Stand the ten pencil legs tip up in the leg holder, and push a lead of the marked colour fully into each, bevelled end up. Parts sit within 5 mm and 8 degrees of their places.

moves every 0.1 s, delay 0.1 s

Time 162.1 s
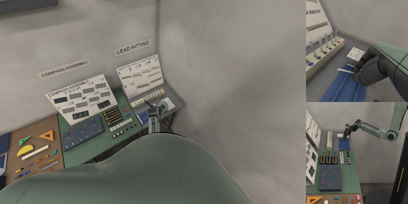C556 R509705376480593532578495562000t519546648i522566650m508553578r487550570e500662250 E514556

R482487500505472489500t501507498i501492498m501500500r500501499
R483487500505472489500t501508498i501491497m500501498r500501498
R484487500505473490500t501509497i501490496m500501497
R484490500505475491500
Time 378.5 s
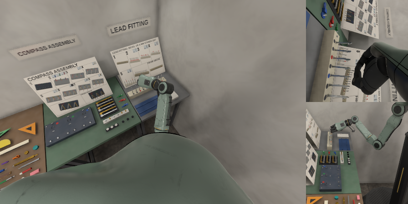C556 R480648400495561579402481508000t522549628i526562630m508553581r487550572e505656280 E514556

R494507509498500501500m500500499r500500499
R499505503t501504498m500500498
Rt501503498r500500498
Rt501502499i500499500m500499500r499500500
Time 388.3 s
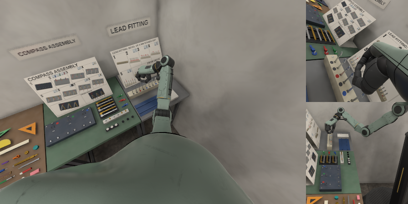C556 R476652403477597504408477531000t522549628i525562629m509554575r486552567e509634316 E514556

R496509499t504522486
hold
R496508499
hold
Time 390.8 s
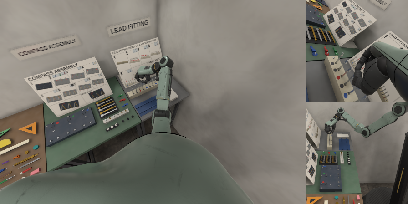C556 R474653402477597505408476530000t521549628i526562628m508553582r486550573e508634316 E514556

Rt501505499i500496500
hold
Rt502506499i501495500
Rt502506498i501494499r500500499
Rt502507498
R499512501i501493499m500500499
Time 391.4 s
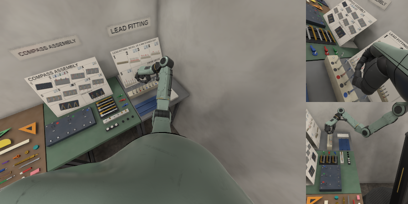C556 R475653402477597505408476530000t522549627i526563628m508552584r486549575e508634316 E514556

Rt502508497r500501499
Rt502509497i501492498
R500513501i500492498
R501513502t501510496i500491497m500500499
Rt502510496r500500499
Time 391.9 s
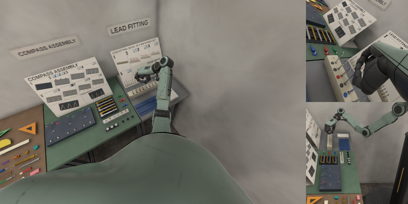C556 R475653402477597505408476530000t522549627i527563628m508552583r486550574e508634316 E514556

Rt502511496i502490497
Rt502511495i502490496m500501499
Rt502512495i501489496
Rt502511495r500500499
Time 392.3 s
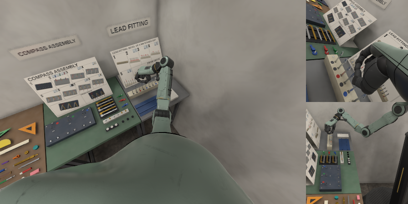C556 R475653402477597504408476530000t522550627i529562628m508553582r486550573e509634316 E514556

Rm500500499
R499509501t504512494i502488494
R499507502t504513494
R498505501t504513493
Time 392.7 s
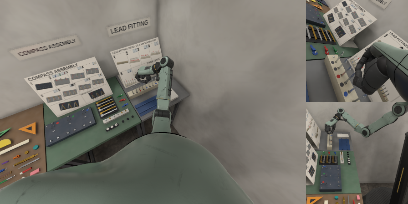C556 R475653402477597504408477531000t520550627i525562629m508553581r486550572e509634316 E514556

R497504500t504514493i502487493m500500499r500501499
R497504499
Rt504515492
R498506500i502487492
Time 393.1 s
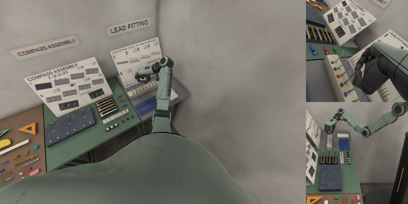C556 R475653402477597504408477531000t521550627i527562629m508553580r486551571e508634315 E514556

R498508500
R498510500m500500499
R499512501
R499513501
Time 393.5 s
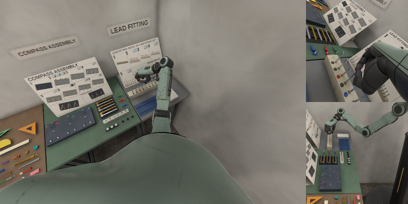C556 R475653402477597504408476530000t520550627i525562629m508553579r486551571e508634315 E514556

R499514501
R499515501i503486493
hold
R499515501
R500515502
R501515502
R501515502
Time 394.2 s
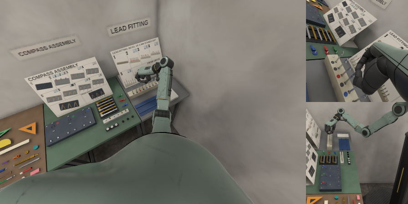C556 R475654403477597505408476530000t520550627i525563628m508553579r486551571e509634316 E514556

R502515503
hold
hold
Rr500500499
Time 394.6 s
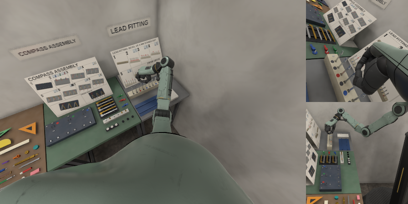C556 R476654403477597505408476530000t520550627i525563628m508553579r486551571e509634316 E514556

Rt505516492i503485492
hold
Rt505517491i503484491
R498511500m500500499
R497506500i503483491r500500499
R496504499t505518490i503483490
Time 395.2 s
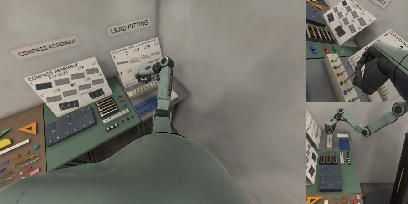C556 R476654403477597504408477531000t520550627i526562629m508553579r486551570e509634316 E514556

R495503498t505519489i503483489
R495503498i503482488m500501499
R497504500t506520488i504482488r500501499
R498505500
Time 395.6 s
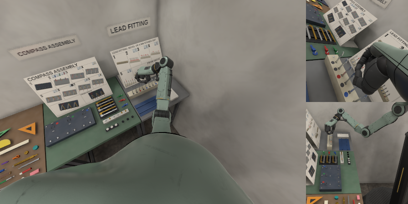C556 R474654401477597504408477531000t520550627i526562629m508553578r486551569e508635315 E514556

R498507500t506521487i504481487m500500499
R498509500
R498511500t506522487
R498512500r500500499
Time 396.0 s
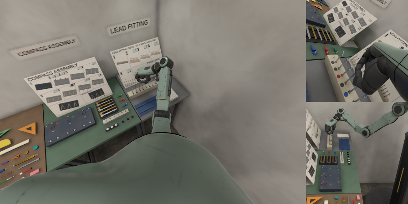C556 R475654402477597504408477531000t520550627i526562629m508554577r486552568e508635315 E514556

R498513500m500500499
R498514500
hold
R499514501t506522487
R500514502
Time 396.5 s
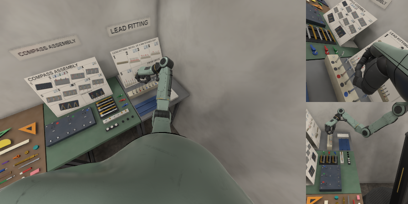C556 R475654402477597505408476530000t520550627i526562629m508554576r486552567e508635315 E514556

R501514502
R502514502
R502514503
hold
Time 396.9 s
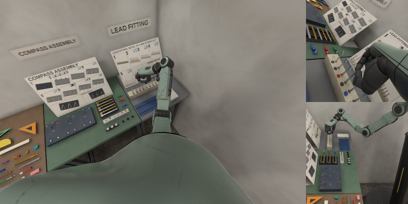C556 R476654403477597505408476530000t520550627i526562629m508554576r486552567e509634316 E514556

R500514502
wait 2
R499510501
R497507500
R496505500
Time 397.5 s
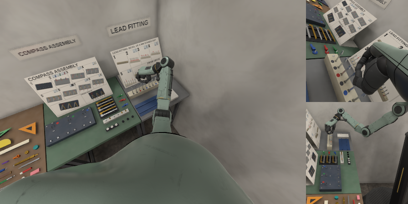C556 R476654403477597504408477530000t520550627i526562629m508554576r486552567e509634316 E514556

R496504500
hold
R497505500
R497506500
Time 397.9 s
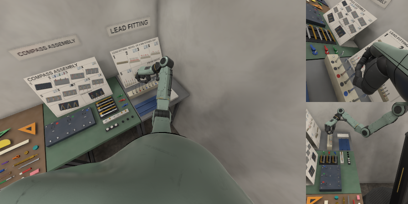C556 R475654402477597504408477531000t520550628i526562629m508554576r486552567e508634315 E514556

R498508500
R499510501
R499511501
R499512501
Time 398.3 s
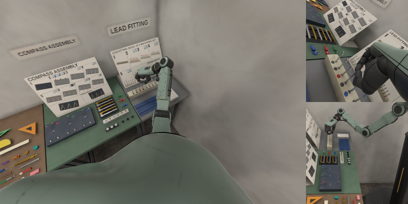C556 R475654402477597504408477530000t520550627i526562629m508554576r486552567e508634315 E514556

R499512501
hold
R499513501
hold
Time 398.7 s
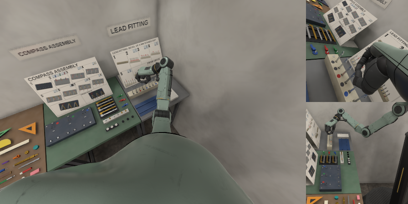C556 R475654402477597504408476530000t520550627i526562629m508554576r486552567e508634315 E514556

R500513501
R500513502
R501513502
R501513502
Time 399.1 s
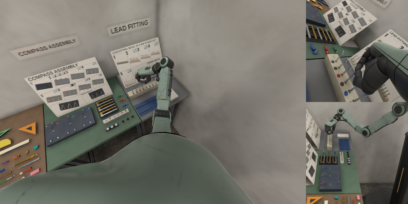C556 R475654403477597504408476530000t520550627i526562629m508554576r486552567e509634316 E514556

R501513502
hold
R500513502
hold
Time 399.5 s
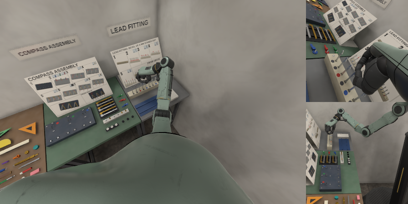C556 R476654403477597504408476530000t520550627i526562629m508554576r486552567e509634316 E514556

hold
R500506501t505518490i503483490
R500499500t504514493i502487493
R503489496500500500500t504511495i502490495
R508481492502500499500t503510495i501491495
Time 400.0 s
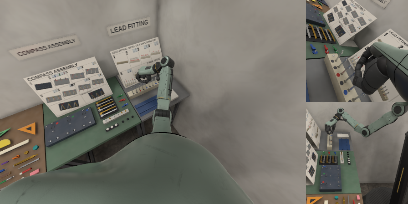C556 R476653401477597504408477531000t521550628i526562630m508554576r486552567e509634315 E514556

R517486492509500498500t503506496i501495496m500500502r500499502
R527499495515500497500t503499499i500502499m500500505r500499506
R537511498522500496500t502494501i499507501m500497510r501496509
R543516499527500495500t501494501i499507501m500499511r500497508
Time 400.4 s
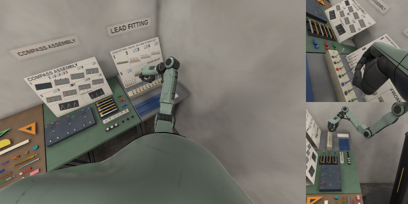C556 R486649400481596521407475527000t521548628i525564629m508553579r486550572e512638311 E514556

R546517498529500494500m500500507r500499506
R547517497530500494500m500500503
R546517498529500494500m500500502
R545518499528500494500
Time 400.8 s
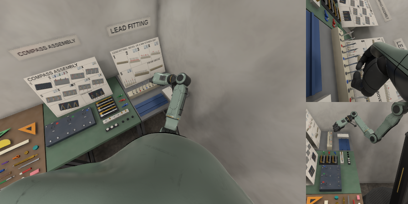C556 R506656401488579560405474515000t522543629i524570630m508552588r487548579e517648294 E514556

R543517500527500494500
R540516499525500494500
R536518499524500495500
R529520499523501495500
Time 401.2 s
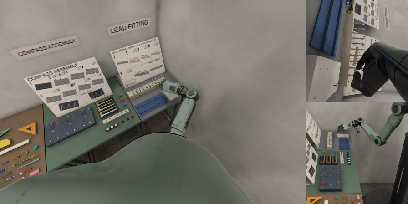C556 R525662402493550586403478505000t522543629i524570630m508552590r487548579e519654281 E514556

R523521500520501496500
R513519500514501497500
R504516500509501498500
hold
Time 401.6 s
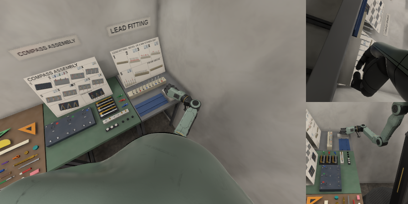C556 R533669402495526596402481500000t522543629i524570630m508552590r487548579e520655276 E514556

R500502499501500500500
hold
R500500500
hold
hold
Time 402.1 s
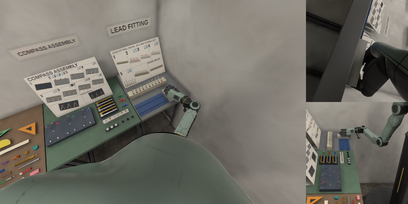C556 R533670402495524597402481500000t522543629i524570630m508552590r487548579e520655276 E514556

R499500500
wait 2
R500503501
R500505501
R500506500
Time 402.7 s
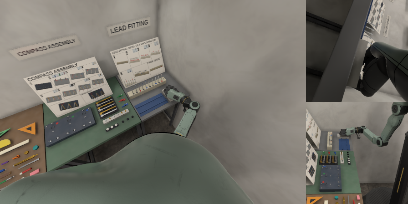C556 R533671402495524597402482500000t522543629i524570630m508552590r487548579e520655276 E514556

R500506500
R500504500
hold
Rt502502500i500499500
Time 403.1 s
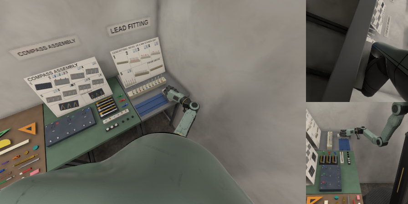C556 R533673402496524597402482500000t521543629i524570630m508552590r487548579e520655276 E514556

Rt502505500i501495500
hold
Rt501504500i500495500
Rt501504500i500496500
Rt502501499i500499499
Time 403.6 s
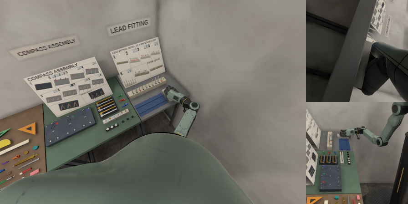C556 R533673402496524597402482500000t521547629i525565631m508552590r487548579e520655276 E514556

Rt502504498i501496498m500500497r500500498
Rm500499496r500500496
Rm500500496
Rm500500496r500500496
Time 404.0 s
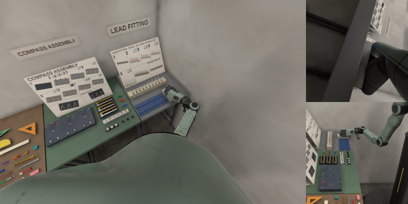C556 R533673402495524597402482500000t521548628i525563630m508552587r487548577e520655276 E514556

R499500500m500500496r500501497
R499496500m500500497
R500489500498500500500m500501498r500501498
R498482500496500500500m500501498r500501498
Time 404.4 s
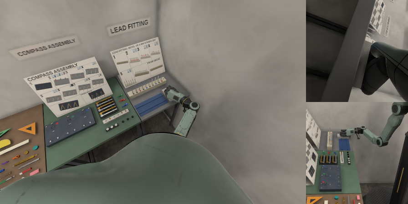C556 R533672402495524597402482500000t522549628i526562630m508552582r487549573e520655276 E514556

R490478499494500501500t501503498i500498499m500501498r500501498
R479478497493500501500t501504498i500497499m500501497r500501498
R466481495492500500500m500501497r500501497
R456483494493500500500t501505498m500500497
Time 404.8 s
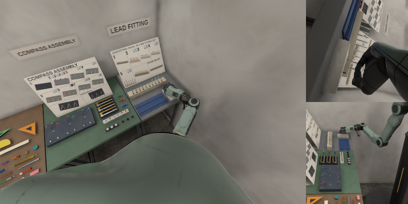C556 R528664401495532595402481502000t522549628i525562630m508553579r487550570e518656275 E514556

R452484493493500501500i501496498m500500498r500501498
R452483492493500501500
R452484492493499501500
R451484493493499501500
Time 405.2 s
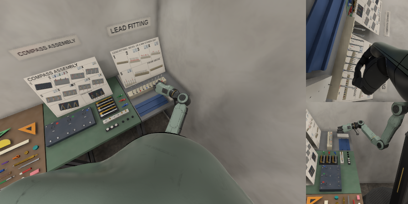C556 R508657398496543590402481505000t522549629i525562630m508554576r486552568e511658271 E514556

R451484493493499501500
R452484493493499501500
R455485495493499501500
R458488500493500501500
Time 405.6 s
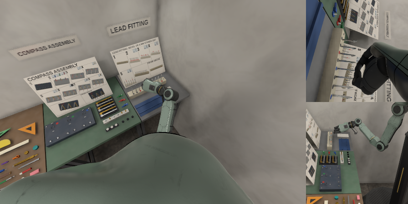C556 R487650395495553585402481506000t522549629i526562630m508554576r486552568e506659271 E514556

R466495511493500501500
R475502520493499501500m500500499
R486506519495499501500
R494508511
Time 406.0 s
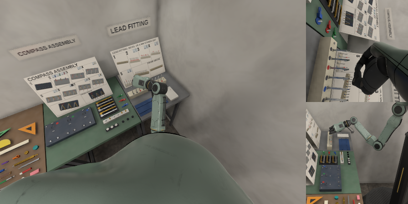C556 R471648398495562578402481509000t522549629i526562630m508554576r486552568e502656279 E514556

R499505503
R500501500500500500500
hold
hold
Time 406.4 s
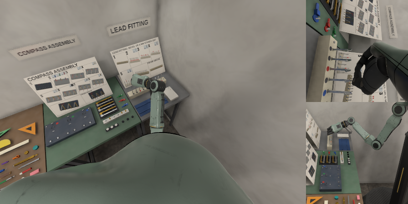C556 R470650401494564577402481509000t522549629i526562630m508554575r486552568e501655282 E514556

hold
hold
R501500499
hold
